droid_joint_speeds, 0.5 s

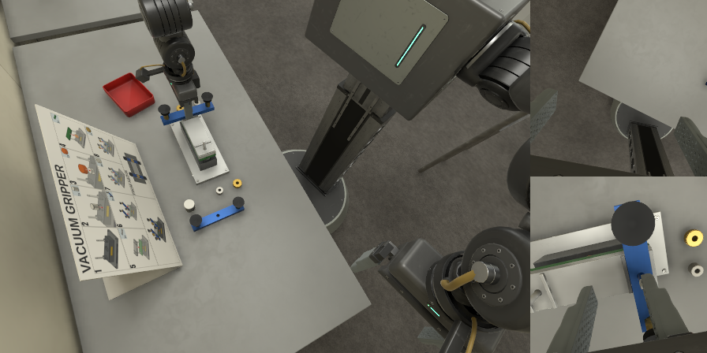R joints 99 40 -116 117 -69 -3 0, 456 -282 167, 0 0 -100, -27 -96 0, 42. L joints 138 33 -132 94 -75 37 141, 532 342 434, 0 0 -100, 0 -100 0, 110. Torso joints 838. Base. Camera 714 206 840, -38 -25 -89, -73 67 12

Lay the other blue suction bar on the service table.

[-0.17, 0.07, -0.05, -0.03, 0.09, -0.18, -0.12, 0.61, 0.00, 0.00, 0.00, 0.01, 0.00, 0.00, 0.01, 0.00, 0.000, 0.000, 0.000, 0.000]
